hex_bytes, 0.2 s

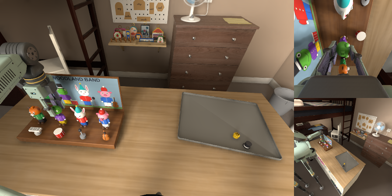R -391 436 416, 0 100 0, -9 0 -100, 35. Base. Head 5 42. Camera 1352, 0 67 74, 100 0 0

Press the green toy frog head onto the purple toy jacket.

7FC801858800800800C7B800800800800800
